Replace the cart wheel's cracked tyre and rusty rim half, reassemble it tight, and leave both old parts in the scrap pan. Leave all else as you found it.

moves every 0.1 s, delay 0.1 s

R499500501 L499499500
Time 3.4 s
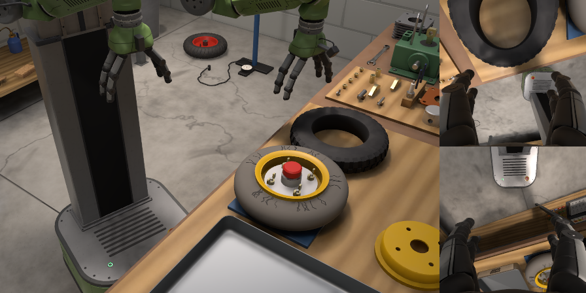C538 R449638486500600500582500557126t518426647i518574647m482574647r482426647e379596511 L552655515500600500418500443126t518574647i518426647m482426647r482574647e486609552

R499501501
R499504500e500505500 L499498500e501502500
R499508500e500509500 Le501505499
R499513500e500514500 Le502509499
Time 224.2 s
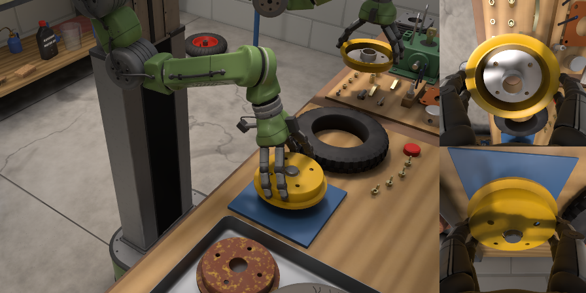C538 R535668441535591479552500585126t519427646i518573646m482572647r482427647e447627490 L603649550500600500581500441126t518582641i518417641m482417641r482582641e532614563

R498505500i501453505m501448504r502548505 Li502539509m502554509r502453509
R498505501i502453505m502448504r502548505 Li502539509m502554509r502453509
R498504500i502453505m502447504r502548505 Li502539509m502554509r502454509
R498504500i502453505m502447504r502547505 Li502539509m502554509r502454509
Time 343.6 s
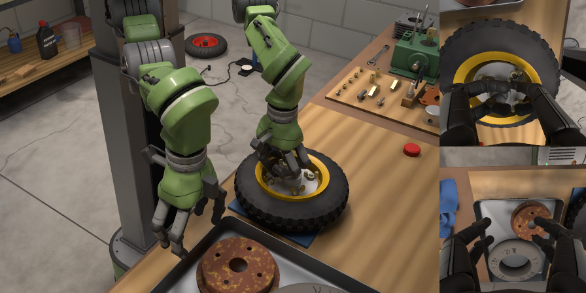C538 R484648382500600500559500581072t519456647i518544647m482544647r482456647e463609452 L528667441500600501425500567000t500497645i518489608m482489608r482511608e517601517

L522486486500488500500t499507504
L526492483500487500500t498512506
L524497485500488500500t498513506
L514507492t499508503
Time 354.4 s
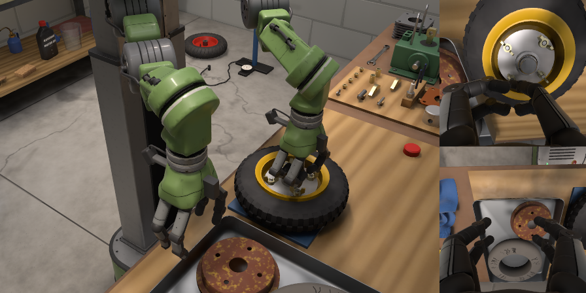C538 R484648382500600501559500581072t519456647i518544647m482544647r482456647e463608453 L538663430500600500562500578000t501499647i518489608m482489608r482511608e522599506

L506502505499437500500
L504507504499437500500e502500500
L502511502500444500500e502502498
L501509497500486500500
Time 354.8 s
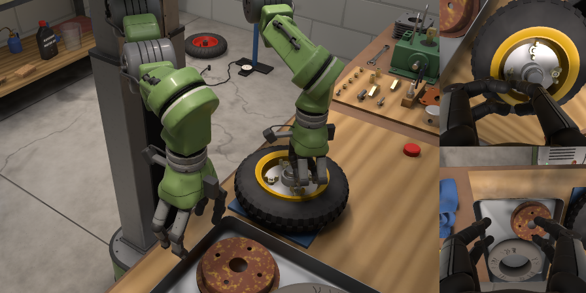C538 R484648382500600500559500581072t519456647i518544647m482544647r482456647e463608453 L540665431500600500478500598000t501499647i518489608m482489608r482511608e523597507

L502503493500532500500
L500500491499558500500
L498499491499563500500
L495499492500564500500
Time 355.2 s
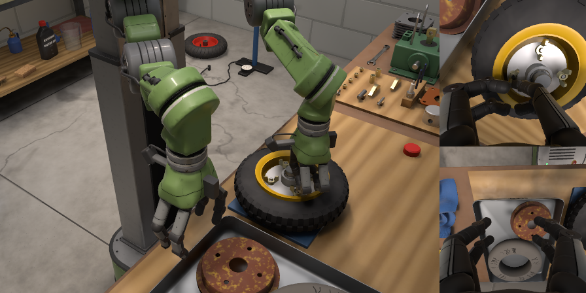C538 R484648382500600500559500581072t519456647i518544647m482544647r482456647e463609453 L541667429500600500498500600000t500502648i518489608m482489608r482511608e524597504

L493499494500565500500t500496498
L490499496500565500500
L489499499500564500500t500495498
L489499502500564501500t501495498
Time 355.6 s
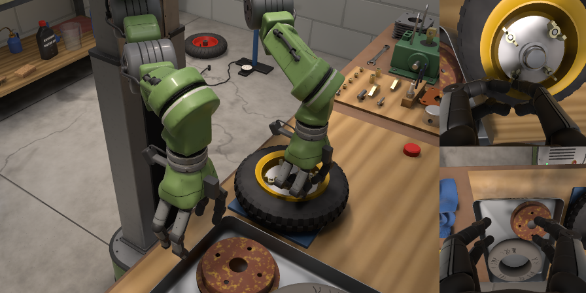C538 R485648382500600500559500581072t519456647i518544647m482544647r482456647e463609453 L539667426501600500577499564000t500503648i518489608m482489608r482511608e523598502

L489499505500565501500t501494498
L491499508500565500500t501494497
L492498509500556500500t501493497
L495493508500515500500
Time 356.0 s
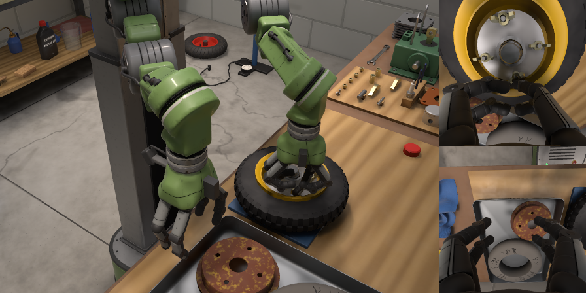C538 R484648382500600501559500581072t519456647i518544647m482544647r482456647e463609453 L536667427500600500598500480000t499502647i518489608m482489608r482511608e522602504

L498487505500469500500t501493498
L502488505500442500500
L505494505500437500500t501499500
L507498505500436500500t500504501
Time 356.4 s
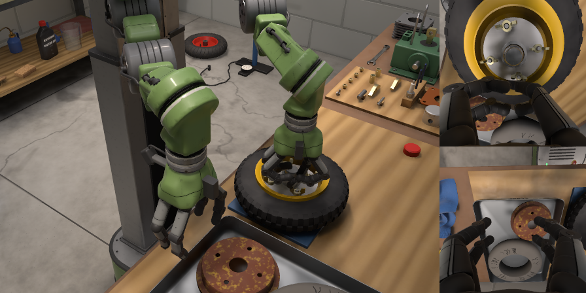C538 R484648382500600500559500581072t519456647i518544647m482544647r482456647e463609453 L535664429500600500599500511000t501495645i518489608m482489608r482511608e521601506

L507498504500440500500t500505502
L504499504500461500500
hold
hold
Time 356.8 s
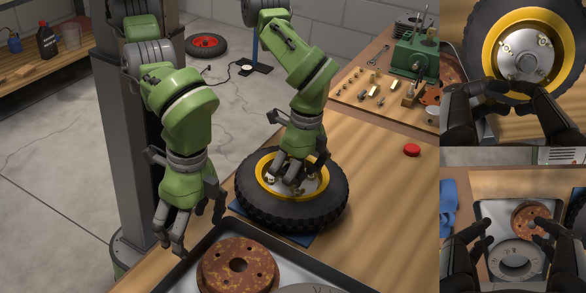C538 R484648382500600501559500581072t519456647i518544647m482544647r482456647e463609453 L537663430500600500572500570000t501499647i518489608m482489608r482511608e522598506

L500499501499500500500
L500499501
hold
L500499502500496500500
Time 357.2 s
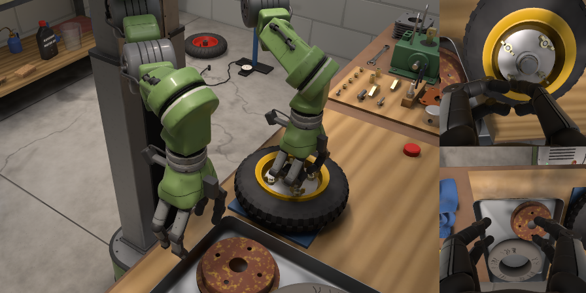C538 R484648382500600500559500581072t519456647i518544647m482544647r482456647e463609453 L537664430500600500570500572000t501500647i518489608m482489608r482511608e522599506

L502499503500475500500e502499499
L505499505500453500500
L506500505500440500500
L506502505500437500500
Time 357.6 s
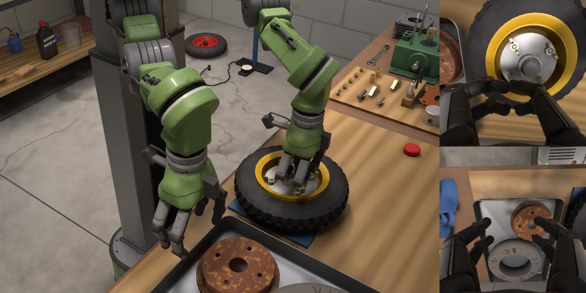C538 R484648382500600501559500581072t519456647i518544647m482544647r482456647e463609453 L538663430500600500543500590000t501500647i518489608m482489608r482511608e523598507

L504507504500436500500
L502511502500444500500
L501509498499486500500
L502503493499532500500
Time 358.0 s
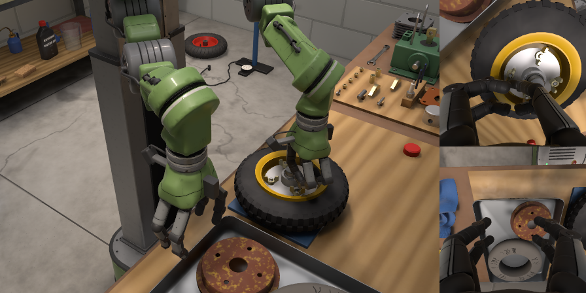C538 R484648382500600500559500581072t519456647i518544647m482544647r482456647e463609453 L540666431500600500460500592000t501500647i518489608m482489608r482511608e524595506

L501499491499558500500
L498499491500564500500t500498499
L495499493500565500500t500496498
L493499494500565500500
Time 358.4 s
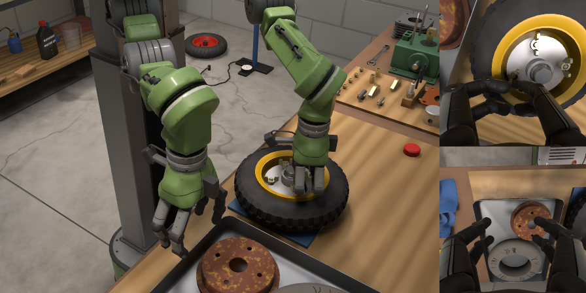C538 R484648382500600500559500581072t519456647i518544647m482544647r482456647e463609453 L541667428500600500519500598000t500503648i518489608m482489608r482511608e524596503

Re500499499 L490499496499565500500t500494498e496510497
L489499498499564500500
L489499502500564500500t501493498
L490498505500564500500t501493497
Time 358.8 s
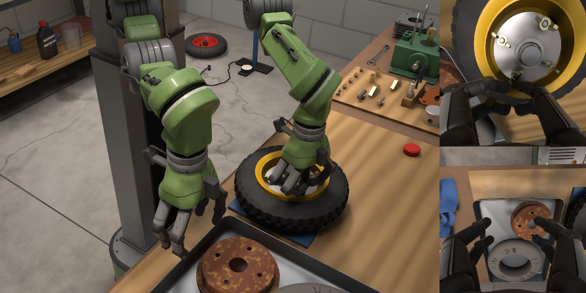C538 R485648382500600501559499581072t519456647i518544647m482544647r482456647e463608453 L538667426500600500589500546000t499503648i518489608m482489608r482511608e523599502

L490499508500565500500
L492498509500557501500t501493497
L495493508500515500500
L498488505500469500500t502494498
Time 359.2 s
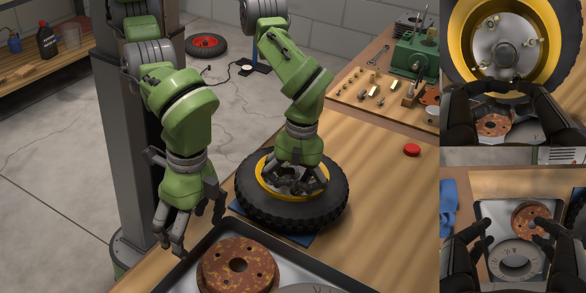C538 R484648382500600501559499581072t519456647i518544647m482544647r482456647e463608453 L535667428500600499593500462000t500501647i518489608m482489608r482511608e521603505

L502489505500443500500e501492499
L505493505500437500500t501500500e503493499
L507497505500436500500t499504501e504495500
L507499504500436501500t499505502
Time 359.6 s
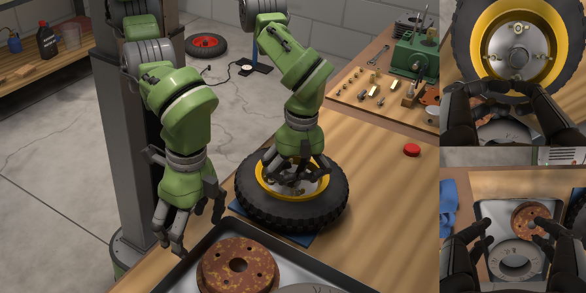C538 R484648382500600500559500581072t519456647i518544647m482544647r482456647e463608453 L535664429500600499598500522000t501495645i518489608m482489608r482511608e521601506

L507500505500437501500
L507500505500436500500
L506500506500436500500
L505501505500437500500
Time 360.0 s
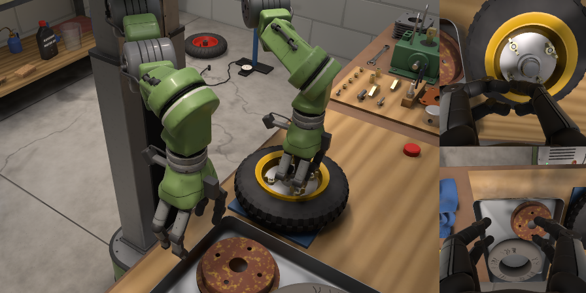C538 R484648382500600500559500581072t519456647i518544647m482544647r482456647e463608453 L539664430500600500543500590000t500500647i518489608m482489608r482511608e523599507

L504506504500437500500
L502510501500444500500
L502509497500486500500
L502503493500532500500
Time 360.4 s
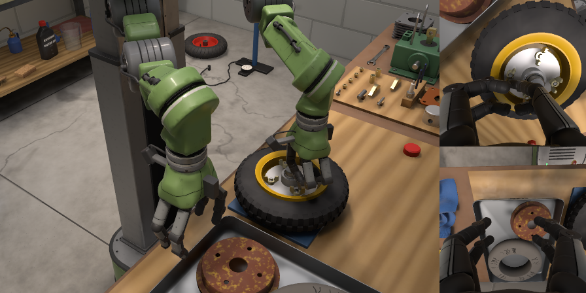C538 R484648382500600500559500581072t519456647i518544647m482544647r482456647e463608453 L540666431500600500460500592000t500500647i518489608m482489608r482511608e524596507

Re500499499 L501499491499558500500e501505491
L498499492499563500500
L495499493499564500500t500496498
L492498494499565500500t501495498
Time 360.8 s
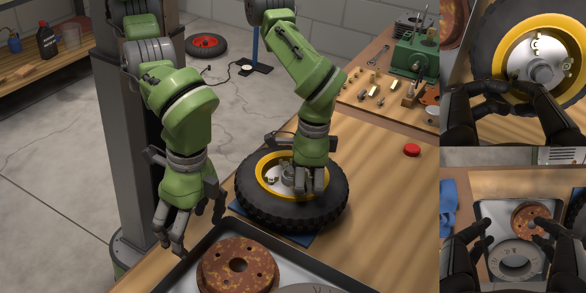C538 R484648382500600500559500581072t519456647i518544647m482544647r482456647e463608453 L541668428500600500520500598000t500503648i518489608m482489608r482511608e524597503

L490499496500565500500
Re501504498 L489499498500564500500t501494498e497500496
L489498501500564500500t501493498
L489498505500564500500t501493497
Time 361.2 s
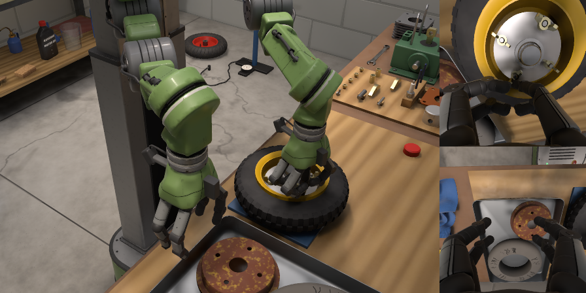C538 R485648382500600500559500581072t519456647i518544647m482544647r482456647e463608453 L538667426500600500589500546000t500503648i518489608m482489608r482511608e523598502

L490498508500565500500t501493497
L492498510500557501500t501493497
L495493508500515501500
L499489505500469500500
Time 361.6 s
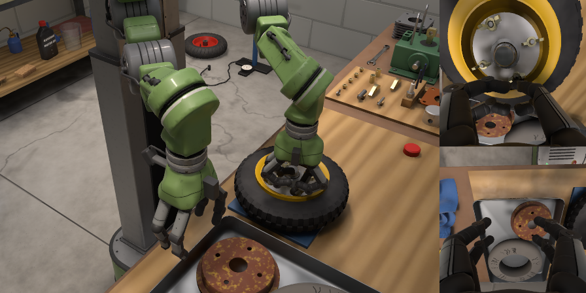C538 R484648382500600501559499581072t519456647i518544647m482544647r482456647e463609453 L535667428500600500593500462000t500501647i518489608m482489608r482511608e521602504

L502490505500443500500
L505494505500437500500t500501501
L507497505500436500500t500504502
L507499504500436500500
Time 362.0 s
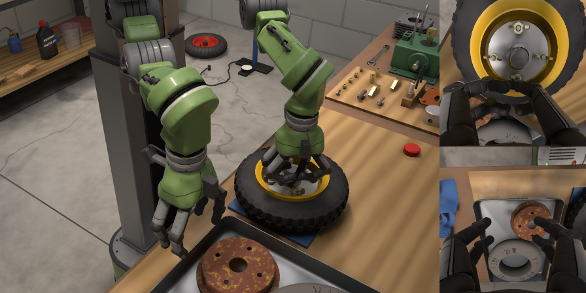C538 R484648382500600500559500581072t519456647i518544647m482544647r482456647e463609453 L535664429500600500598500522000t501495645i518489608m482489608r482511608e521599506

L507499505500436500500t500503501
L507499505500436500500
L506500505500437500500
L506502505500437500500
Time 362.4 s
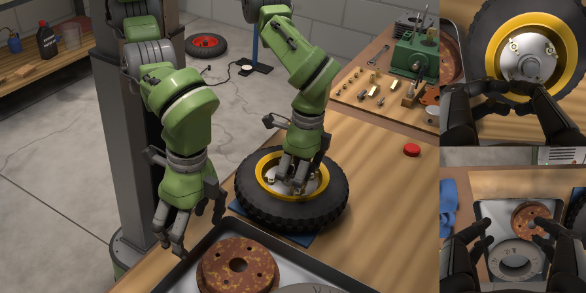C538 R484648382500600501559499581072t519456647i518544647m482544647r482456647e463609453 L538664430500600500543500590000t501500647i518489608m482489608r482511608e523596506

L504506504500436500500
L501510502499444500500
L501507497499486500500
L502503493500532500500
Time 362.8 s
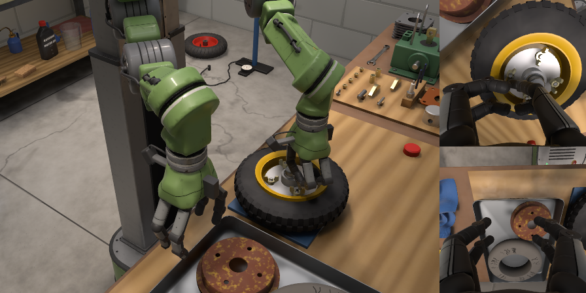C538 R484648382500600500559500581072t519456647i518544647m482544647r482456647e463609453 L540666431500600500460500592000t501500647i518489608m482489608r482511608e524593506

L501499491500558500500
L498499492500564500500t500497499
L495499492499565500500
L493499493499565500500t500495498
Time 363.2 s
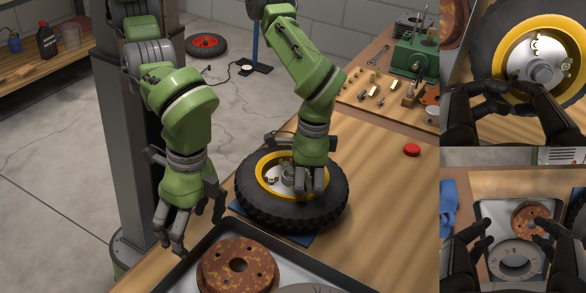C538 R484648382500600500559500581072t519456647i518544647m482544647r482456647e463609453 L541667428500600501520499598000t500503648i518489608m482489608r482511608e524593503

L490499496499564500500
L489499499500564500500t500494497
L489499502500564500500t501493497
L490498505500565500500t501493497
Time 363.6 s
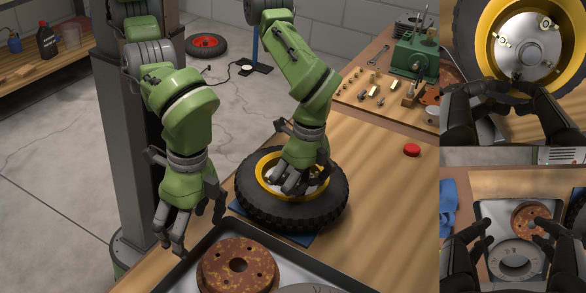C538 R485648382500600501559500581072t519456647i518544647m482544647r482456647e463609453 L538667426500600500589500546000t499503648i518489608m482489608r482511608e523596502

L491499508500565500500
L492498509500557500500t501493498
L495494508500515500500t501494498
L498489506500469501500t501494498
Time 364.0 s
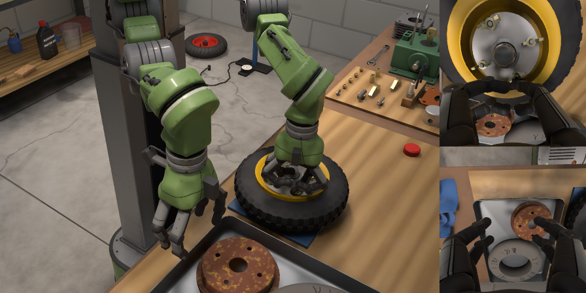C538 R484648382500600501559499581072t519456647i518544647m482544647r482456647e463609453 L535667427501600499593499462000t500501647i518489608m482489608r482511608e521601504

L502490505500442500500
L505494505500437500500t501501500
L507498505500436500500t500504501
L507498504500441501500t500504502
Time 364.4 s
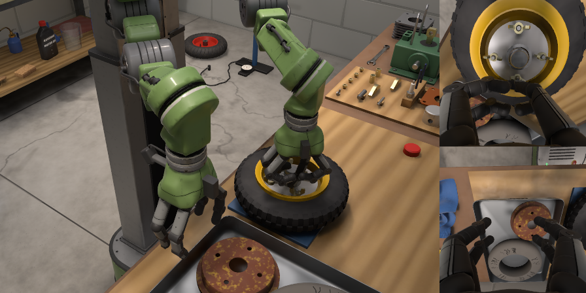C538 R484648382500600500559500581072t519456647i518544647m482544647r482456647e463609453 L535664429501600500597500522000t501495645i518489608m482489608r482511608e521598506

L504499503500461500500t499503501
L501499502500484500500
Lt500501500
hold
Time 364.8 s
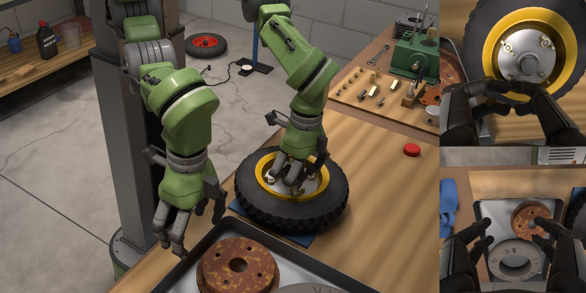C538 R484648382500600501559500581072t519456647i518544647m482544647r482456647e463609453 L537664430500600500570500571000t500500646i518489608m482489608r482511608e522595506

L500499502500496500500
L503499503500476500500
L506499505500453500500e503500501
L507500506500440500500e503501502
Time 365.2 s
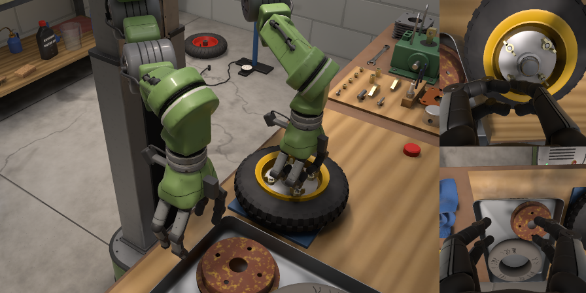C538 R484648382500600500559500581072t519456647i518544647m482544647r482456647e463609453 L538664430500600500560500580000t500500646i518489608m482489608r482511608e522595506

L506502505500437500500
L503506503500436500500
L501510502500444500500
L501507498500482500500
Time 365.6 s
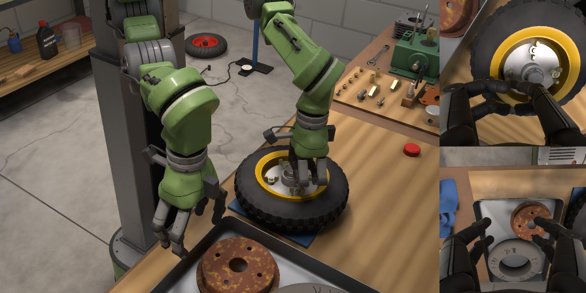C538 R484648382500600500559500581072t519456647i518544647m482544647r482456647e463609453 L540665431500600500478500598000t500500646i518489608m482489608r482511608e524594507

L503502495499525500500
L502499493499549500500
L499499493499554500500t500497499
L497499492500555500500t500496499
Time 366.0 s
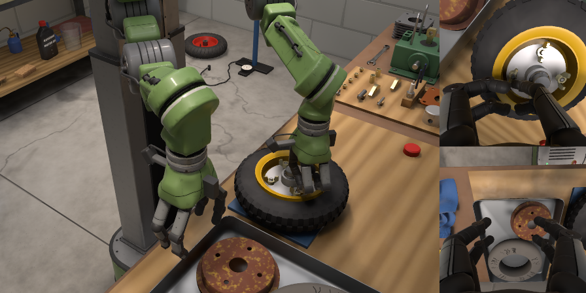C538 R484648382500600500559500581072t519456647i518544647m482544647r482456647e463609453 L541667430500600500490500599000t500503647i518489608m482489608r482511608e524594504

L495499493499555500500
L493499495499555500500t500494498
L491499497499555500500t501493498
L490499499500556500500t501493498
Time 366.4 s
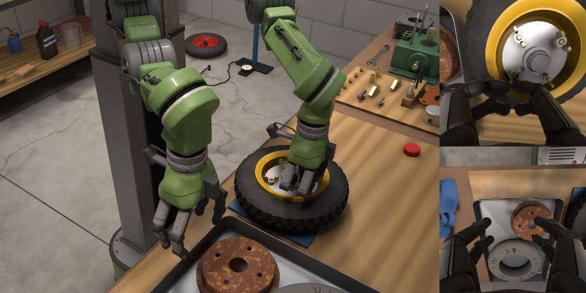C538 R485648382500600500559500581072t519456647i518544647m482544647r482456647e463609453 L540667427500600500561500579000t499504648i518489608m482489608r482511608e524595502

L489499501500552500500t501491497
L491500501500534500500
Lt502489496
L495500502t502488496
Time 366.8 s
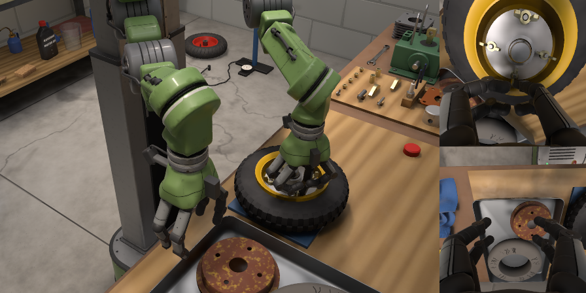C538 R485648382500600500559500581072t519456647i518544647m482544647r482456647e463609453 L538667426501600500597499525001t499506649i518489608m482489608r482511608e523597502

L495500502500501501500t502487495
Lt502486495e499512501
hold
Lt503485494
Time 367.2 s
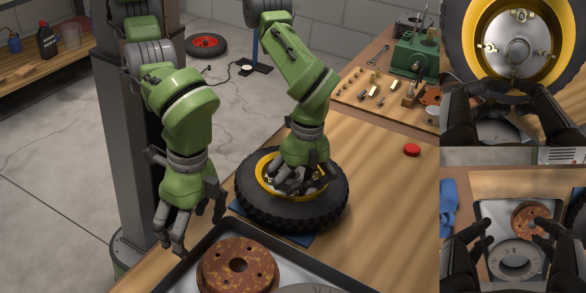C538 R485648382500600500559500581072t519456647i518544647m482544647r482456647e463609453 L538667426501600500597499523001t499506649i518489608m482489608r482511608e523598502

Lt503484494
L495500502500498500500t503483493
L497500502499483500500t503483492
L499500501499467501500t503482492
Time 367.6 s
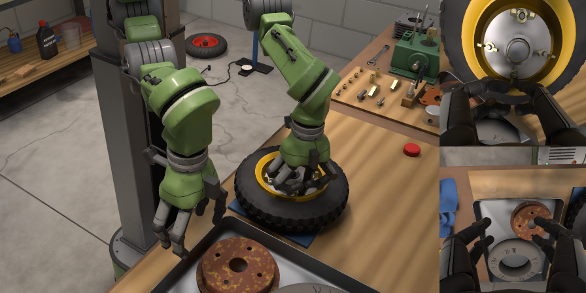C538 R485648382500600501559500581072t519456647i518544647m482544647r482456647e463609453 L538667426501600500597499526000t500505649i518489608m482489608r482511608e522599502

L501498502500457501500t503482491
L501494503500458501500t503483491
L499484502499472500500t502484492
L497474503499485500500
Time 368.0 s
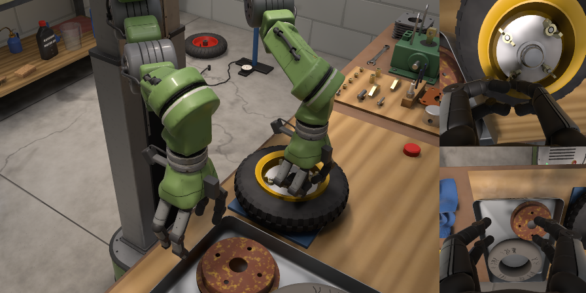C538 R485648382500600501559500581072t519456647i518544647m482544647r482456647e463609453 L540666427500600500569500573000t501495645i518489608m482489608r482511608e523597502

L497478512500479500500t500499500
L498486522500464501500t498511506
L497495530500450501500t498513507
L496498533500443500500t499510505
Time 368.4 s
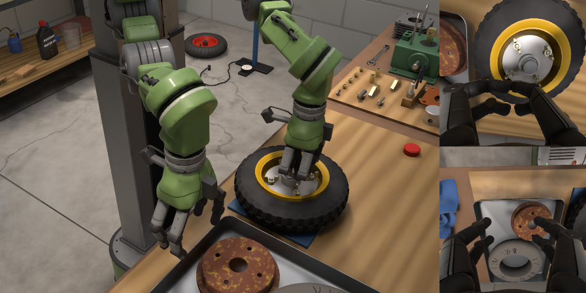C538 R484648382500600501559499581072t519456647i518544647m482544647r482456647e463609453 L538659432500600499537501593000t501492644i518489608m482489608r482511608e523595507

L495501535501440500500
L495501534501441501500
L495501532500443501500t500501500
L495502530500446500500
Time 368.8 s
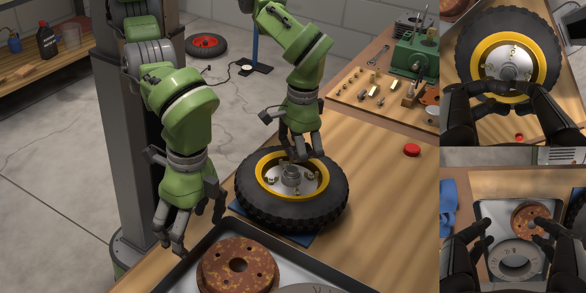C538 R484648382500600501559499581072t519456647i518544647m482544647r482456647e463609453 L537659445500600499456501590000t501499647i518489608m482489608r482511608e520596520

L496503526501455500500
L497504520501466500500
L499509512501481500500
L500515505500493500500
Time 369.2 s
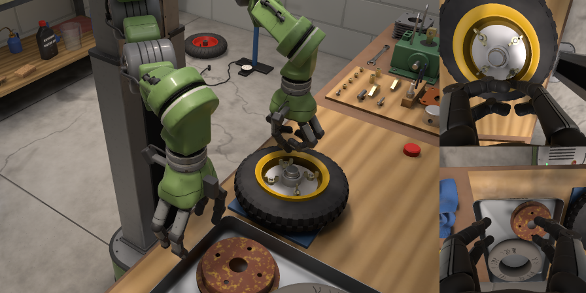C538 R484648382500600501559499581072t519456647i518544647m482544647r482456647e463609453 L535660454500600499414501551000t501500647i518489608m482489608r482511608e519595529

L500516501500499500500
L500512500500504500500
L503506499500522500500
L506501497500542500500
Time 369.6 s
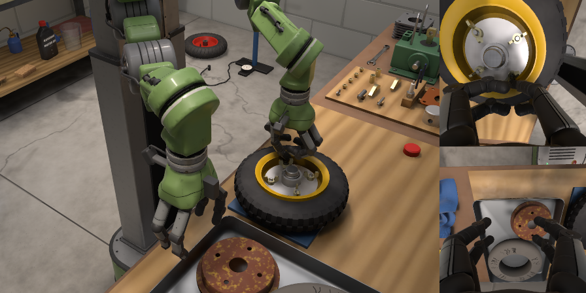C538 R484648382500600501559500581072t519456647i518544647m482544647r482456647e463609453 L536666454500600500415500553000t501500647i518489608m482489608r482511608e519598530

L505499495500554500500
L504499493499556500500
L501500492499557500500t500497499
L499500492500556500500t500496498
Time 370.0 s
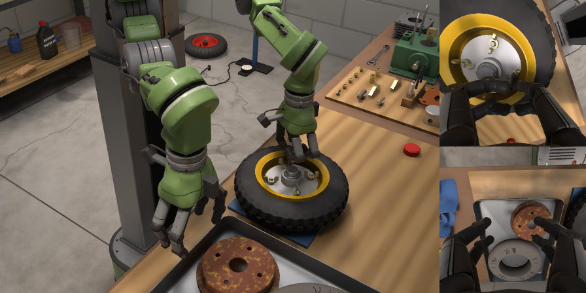C538 R484648382500600500559500581072t519456647i518544647m482544647r482456647e463609453 L538666452500600500473500596000t500503648i518489608m482489608r482511608e520600528

L496499492500557500500t500495498
L495499494500556500500
L493499495500556500500t501494498
L492499497500556500500t501494498
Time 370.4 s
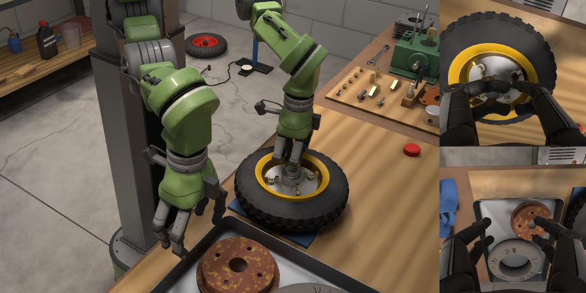C538 R485648382500600500559500581072t519456647i518544647m482544647r482456647e463609453 L537667449500600500549500587000t500503648i518489608m482489608r482511608e520602525

L490499499500557501500t501493498
L490499501500557501500
L490499503500557500500t501494497
L491500505499557500500
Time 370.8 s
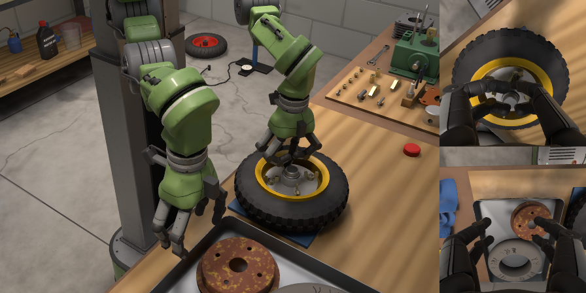C538 R485648382500600501559500581072t519456647i518544647m482544647r482456647e463609453 L534667448500600500597500525000t500500647i518489608m482489608r482511608e519605524

L492500508500556501500
L494498509500548500500t501495498
L496493507500510500500
L498488505500467500500
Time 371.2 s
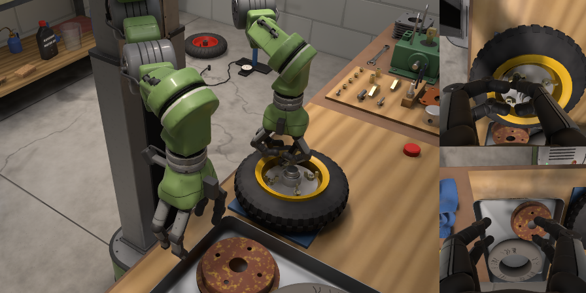C538 R484648382500600501559499581072t519456647i518544647m482544647r482456647e463609453 L531666450500600499590499457000t500499646i518489608m482489608r482511608e518609526

L502489504500442500500t501497499
L505494505500437500500t500502501
L507497505500436501500t500504502
L507498504500436501500t499504502
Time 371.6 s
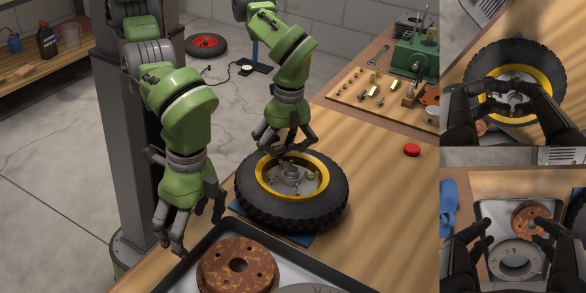C538 R484648382500600500559500581072t519456647i518544647m482544647r482456647e463609453 L532663452500600499595500533000t501496645i518489608m482489608r482511608e518605528

L507500505500436500500
L507500505500437500500
L506500505500436500500t500501500
L506501504500436500500
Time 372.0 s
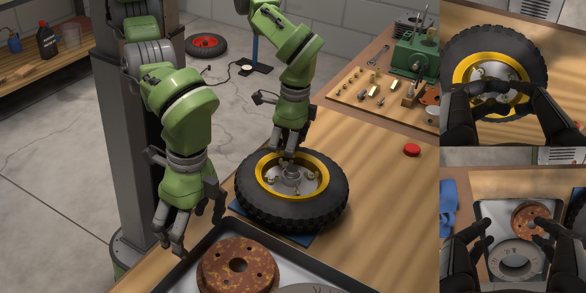C538 R484648382500600501559500581072t519456647i518544647m482544647r482456647e463609453 L535663453500600500533500594000t500499647i518489608m482489608r482511608e519600529

L504507504500437500500
L502512502500445500500
L502509497500486500500
L502503493500532500500
